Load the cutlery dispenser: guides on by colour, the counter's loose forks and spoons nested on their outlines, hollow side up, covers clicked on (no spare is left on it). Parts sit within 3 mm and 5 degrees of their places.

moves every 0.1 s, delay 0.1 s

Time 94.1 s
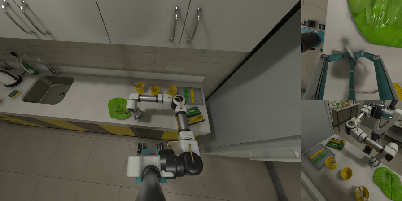C562 R470750340510599509532489594014t500487699i512507700m489507700e552670335

Rt500505500i499500499m505497499
Rt500506500m501500499
Rt500506500
Rt500502499i493495498m505498499
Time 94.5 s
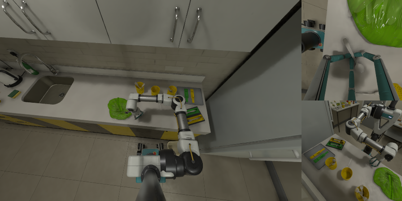C562 R470750340510599509532488594008t500492700i512508700m492504700e552670335

Rt500503497i489492496m509495497
hold
Rt500505498i491494497m507498498
Rm506500499
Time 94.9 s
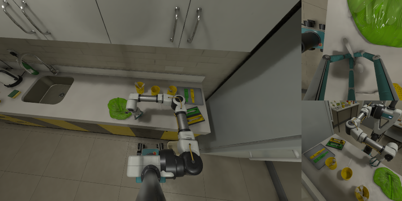C562 R470750340510599509532488594005t500493699i511507700m494502699e552670335

hold
Rm507500498
hold
R499495499
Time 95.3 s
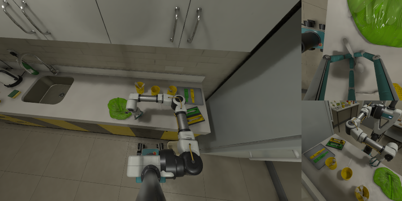C562 R470750340510599509532488594005t500493699i512507700m494503699e551670335

R499487499
R503477499502503503500
R509468498505509508500
R519467498510517515500
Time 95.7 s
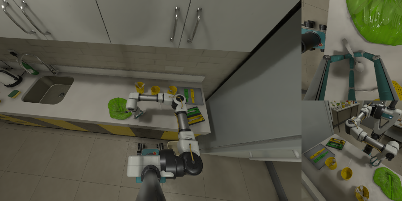C562 R471746340508599510534488593005t500493699i512507700m495503699e553668335

R529471498513526522500
R536478498515533526500
R540484498513538528500
R541487498511540527500t500503499i491493497m507500498
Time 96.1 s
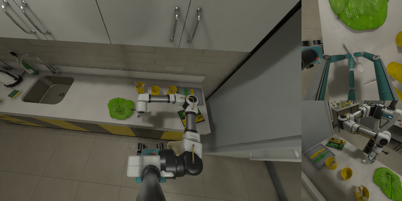C562 R479736341489596526564487576005t500493699i512507700m495503699e572666333

R542489499508542526500
R543490500505543525500t500505499i490494497m506496498
R544491500501544524500
R546492501498545522500
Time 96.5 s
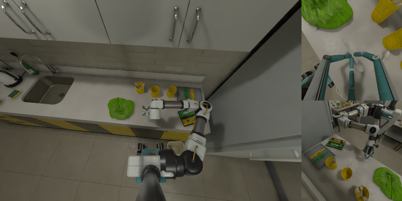C562 R493732342477587543593507536005t500493699i512507700m495502699e595671323

R547493502495545520500
R548493502494546519500
R549494503493546518500
R550494503493546518500
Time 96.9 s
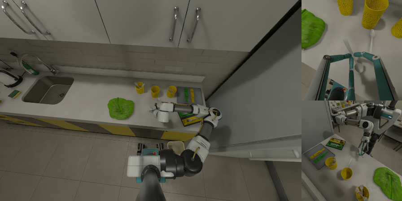C562 R510730344481584550593531483005t500493699i512507700m494502699e610676312

R551495503493546518500m507498497e536499463
R552495503494546518500e536497461
R553496503495547518500e535495460
R554497503496547518500
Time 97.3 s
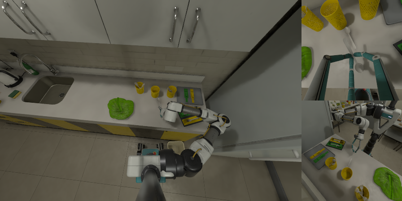C562 R528728345490585551562546436004t500493699i512507701m495502699e621676300

R556497504498547518500
R559497505499547518500
R562498505499547517500
R564498505495545517500
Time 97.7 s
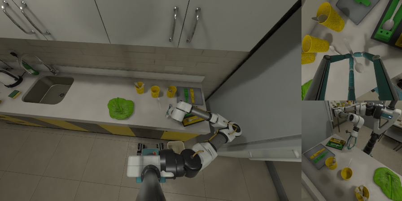C561 R548727347500586552508551415004t500493699i512507701m495502699e631674286

R565499507489543516500
R567499509481539516500t500505498i491493496
R569500511474534516500
R570502512469525516500
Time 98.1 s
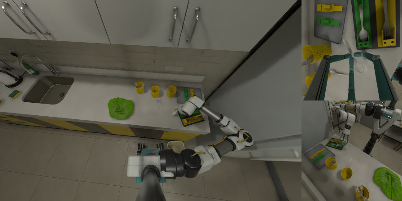C561 R569728349506591540461539416004t500493699i512507701m495502699e638670272

R570504512467515516500e500498500
R565507510471507514500i490495496e498501506
R556511508481503510500
R541514504490501505500
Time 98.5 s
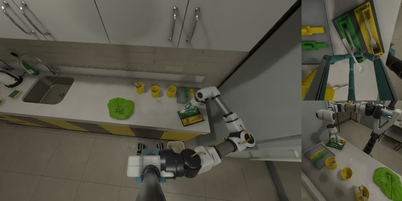C561 R592730351493600504439498421004t500493699i512507700m495502699e639668270

R523514501
R509511499
R501507499500500500500
hold
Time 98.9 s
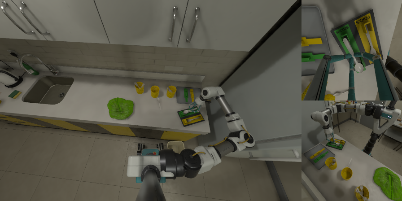C561 R602735351488599495438488422004t500493699i512507700m495502699e638669270

R499500499i491493496
hold
hold
R499499500498500500500
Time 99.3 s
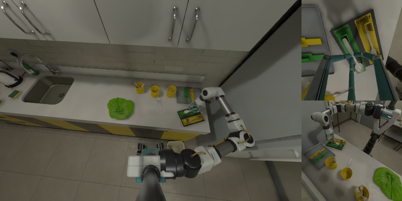C561 R602736351487599495438488422004t500493699i512507700m495502699e638669270

R500500501497500501500
R500502502495500502500
R501504502494500502500
R501508500495500502500
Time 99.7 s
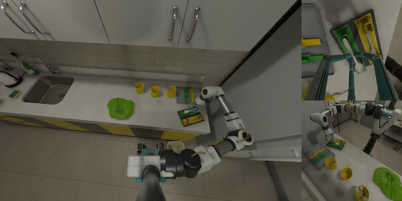C561 R602737351486599491439484423004t500493699i512507700m495502699e638670272

R500511499
R499513499499500500500
R499512499
R499511499
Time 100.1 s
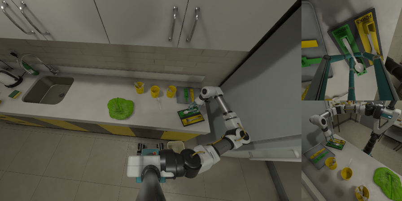C561 R603741351484598487439480423004t500493699i512507700m495502699e637672274

R499509499
R499507499
R499504499
R499502499
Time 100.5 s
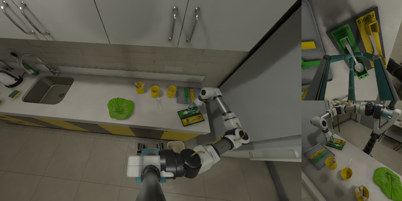C561 R603744351485598487439480424004t500493699i512507700m495502699e636673274

hold
hold
Rt500502499i495497498m503499499
Rt500499500i500500501m500500501
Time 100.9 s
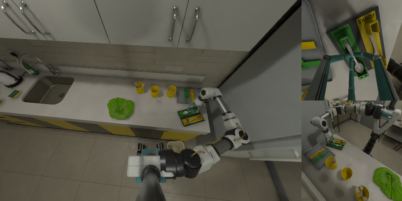C561 R603744351485598487439480424004t500493699i512507700m495502698e637673274

Ri501500500m499500500
Rt500499500i501501500m498501500
R499501498t500498500i501501499m498502500
Rt500497500i502501500m497502501
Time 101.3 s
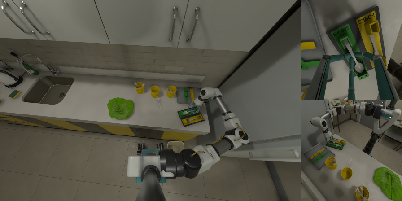C561 R603745351485598487439480424008t500492699i514508701m494502698e637673274

Rt500491500i506503499m489507501
Rt500491500m486509502
Ri502501499m490507501
Ri498499500m498502501
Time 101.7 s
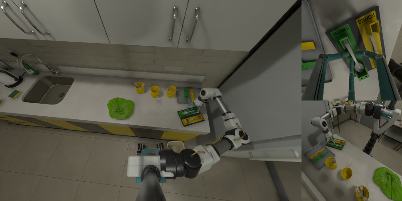C562 R603745351485598487439480424027t500482699i519511700m483509699e636673274

hold
Rm502499500
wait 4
R499498499
R499497499
hold
R499498499
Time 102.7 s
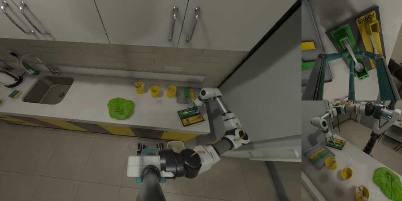C561 R603745351485598487439480424026t500481699i517509700m483510700e636673274

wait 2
R499491499
R498482499501501499500
R494472499507502496500
R489469498515503491500
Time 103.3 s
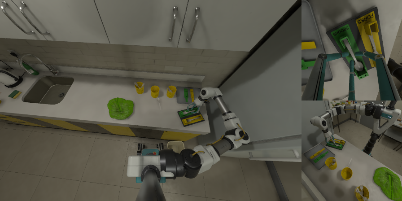C562 R603744351485598487439480424026t500481699i517509700m483510700e637673274

R480473497527505484500
R471480497537508480500
R458487499543510482500
R447490502543512487500
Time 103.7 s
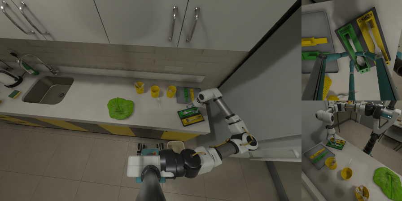C562 R599734353501599514433511426026t500481699i517509700m483510700e640667265

R437491508533513498500
R432492513522513508500
R432494517512513515500e485521540
R432496517506513518500
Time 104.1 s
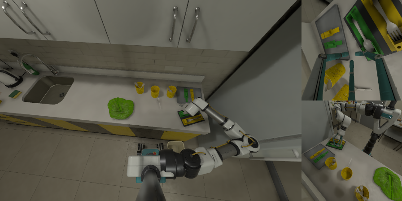C561 R584731357515585550428543446026t500481699i517509700m483510700e640668266

R432498517503512519500
R432500517502512519500
R432502517501512519500
R432503518498513518500
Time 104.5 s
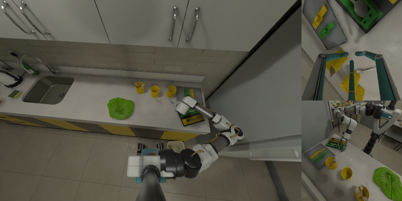C561 R557730364504583555411528463026t500481699i517509700m483510700e632677283

R433505520487514515500
R436508522475514512500e439518563
R444511521467512506500
R455513516466509501500
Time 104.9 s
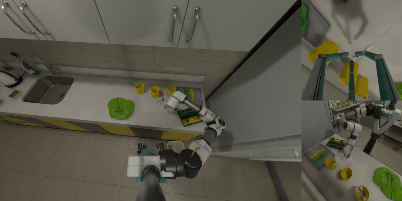C561 R535732371496589545403507477026t500481699i517509700m483510700e615687302

R471513509475506499500
R486513503486503499500
R496510500
hold
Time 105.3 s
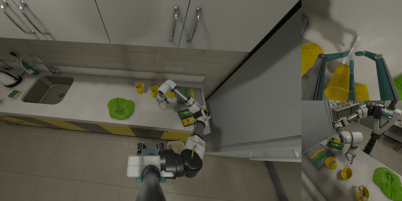C562 R524738373498599514401500485026t500481699i517509700m483510700e598688316

R500502499
hold
R499499499
hold
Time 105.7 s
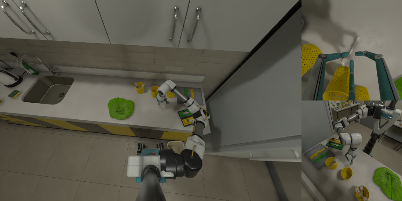C562 R524740373498599513401500485026t500481699i517509700m483510700e598689316

hold
R499505499
R499512499500499500500
R499520499
R499523499500498500500
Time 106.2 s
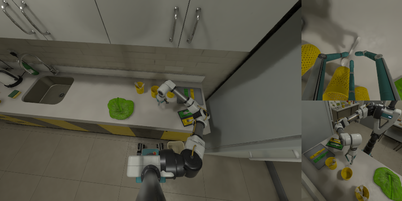C562 R524741373498599513401500485026t500481699i517509700m483510700e598690316

R499522499
R499516499
R499509499
hold
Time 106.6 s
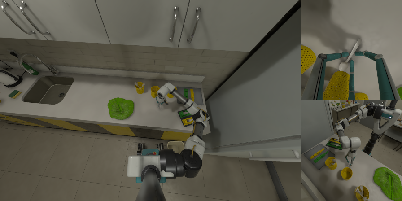C562 R523749373497599513402500483026t500481699i517509700m483510700e598693314

hold
hold
R500499499t500502500i498499500m503498500
Rt500504500i496498500m505497500
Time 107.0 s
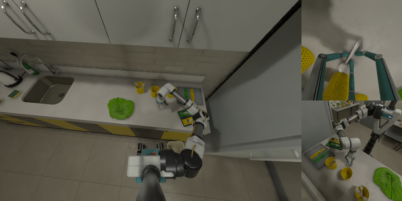C562 R523750373497599513402499483025t500481699i516509699m483510700e598693314

Rt500504500
R500498500t500504500i496498500m505497500
Rt500504500i496498500m505497500
Rt500504500i496498500m505497500
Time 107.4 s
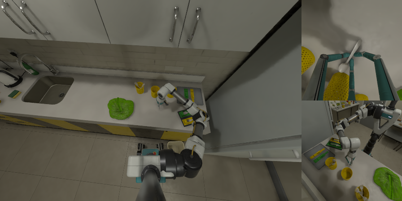C562 R524750373497599513402499483014t500486699i512507699m489506700e598693314

R499499499t500499500i496497500m505497500
Ri496497500m500500499
Ri496497500
Ri496497500
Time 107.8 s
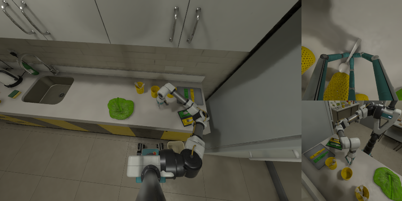C562 R524750373497599513402499483009t500485700i507505700m492505700e598693314

Ri495497500
Rt500504499i495497498m504497499
Rt500506498i494496496m507495498
hold
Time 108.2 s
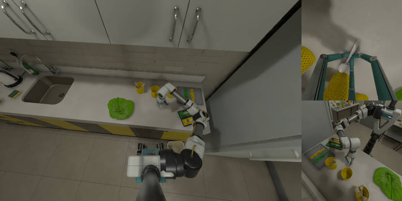C562 R524750373497599513402499483006t500485699i504504700m493504699e598693314

Rt500506498i495495497m506497498
hold
R499494499i495496498
R499486499
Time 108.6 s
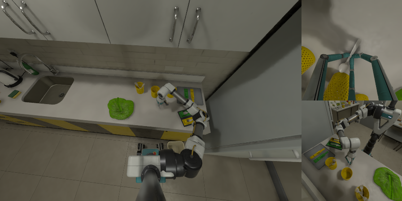C562 R524750373497599513402499483005t500486699i504504699m494504699e598693314

R503474497505498500500
R510463493513495501500
R522459488523488499500
R536463482532481496500
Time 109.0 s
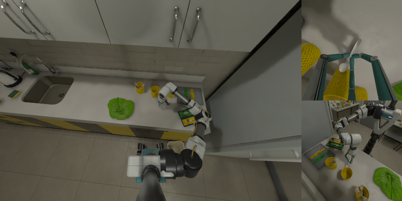C562 R525743373497598518402500481005t500486699i504504699m494504699e601690313

R548471477533475489500
R556478475526471482500
R560482475515469475500
R562486477506468471500
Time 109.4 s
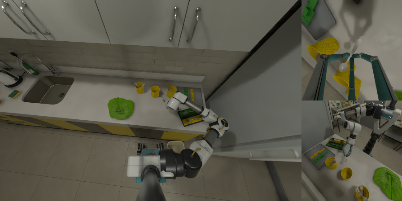C561 R542731368497585553414525456005t500486699i504504699m494504699e622684297

R564489479500468470500
R565492478497469469500
R566495478495469469500
R566497479494469469500
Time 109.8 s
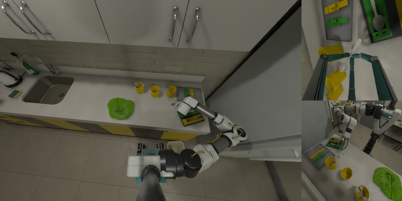C561 R565728361507583555449550430005t500486699i504504699m494504699e635673279

R565499480489468472500
R565501481482468478500
R561503485473469488500
R555505490466471501500
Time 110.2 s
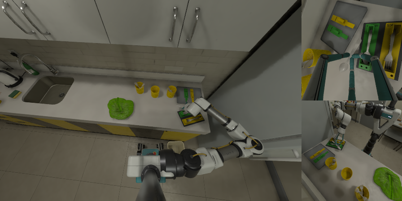C561 R585728355514586549490550414005t500486699i504504699m494504699e642664262

R544506495463474511500
R534508498465479517500i494497498
R522511499473485516500e494511523
R512513498484491511500
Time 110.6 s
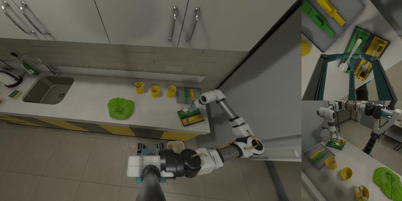C561 R601731350497599512518513402005t500486699i504504699m494504699e642663261

R504511498493496505500
R500507498
hold
hold
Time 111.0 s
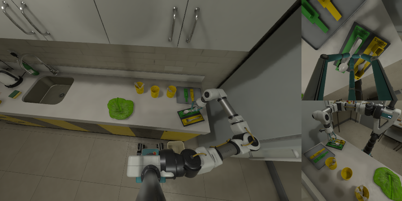C561 R604736349487599497525501403005t500487699i504504699m494504699e640666266

hold
hold
R499500500499499502500
R499502501499499503500
R500506501498499504500
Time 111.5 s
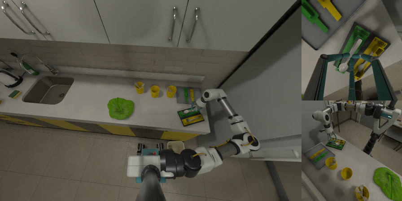C561 R604736349487599497525501403005t500487699i504504699m494504699e640666266

R500509500499499504500
R499511499
R499512499
R499512499
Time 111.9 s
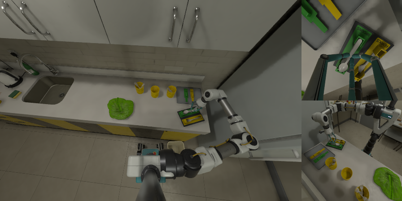C561 R604739349482598495526500403005t500487699i504504699m494504699e640667266

R499510499
R499507499
R499505499
hold
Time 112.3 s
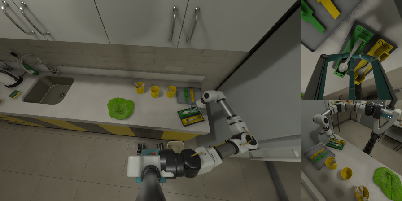C561 R604743349482598495526500403005t500487699i504504699m494504699e640668266

R498501499
hold
hold
R499499499
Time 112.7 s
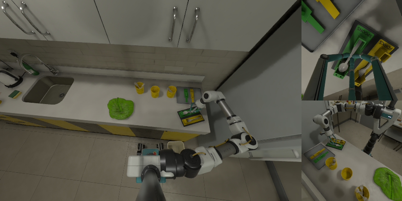C561 R604744349482598495526500403005t500487699i504504699m494504699e640668266

hold
hold
Rt500502500i497498499m502498499
Rt500499500i500500501m500500501
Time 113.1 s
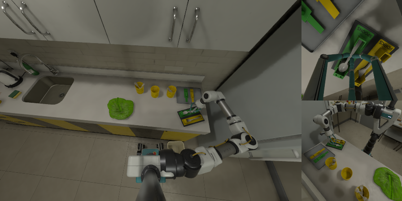C561 R604744349482598495526500403005t500487699i504504699m494504699e640668266

Ri501501500m499501500
Rt500499500i501501500m499501500
Rt500498500i502501499m498501499
Rt500497500i503501500m497501500
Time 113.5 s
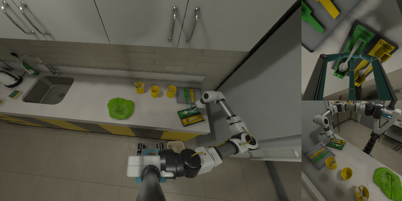C561 R604744349482598495526500403008t500485699i505505700m493505699e640668266

Rt500494500i510504500m492504500
Rt500496500i510504500
Rt500499500m494503500
hold
